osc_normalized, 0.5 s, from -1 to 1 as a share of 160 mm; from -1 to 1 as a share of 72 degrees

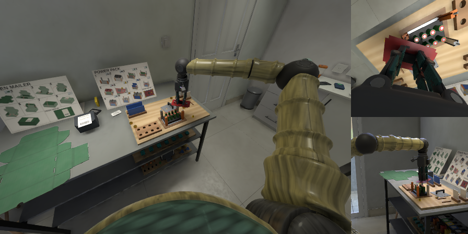R 765 -248 159, 2 0 -100, 48 88 1, 29. Camera 131 -24 618, 71 -21 -67, -28 -96 0

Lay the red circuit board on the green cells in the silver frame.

[-0.058, 0.214, 0.006, -0.006, 0.005, 0.280, 1.00]
